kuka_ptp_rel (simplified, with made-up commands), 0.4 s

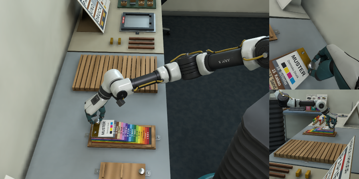R joints 11 49 69 52 -50 -7, 456 -601 886, 0 0 -100, 98 -17 0, 10, tips 16 30 125, 16 65 126, 7 45 70, -10 42 62, -21 41 56. Torso joints 438. Base. Camera 747 58 1853, -41 -54 -74, -79 61 0

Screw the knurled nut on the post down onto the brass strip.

PTP_REL {A1 0.04, A2 -0.01, A3 -0.08, A4 0.04, A5 0.01, A6 -0.07}
GRIP(13.5)
SET_thumb({thumb_x -11.1, thumb_y -1.2, thumb_z -0.2})
SET_index({index_x 8.6, index_y 2.5, index_z -0.1})
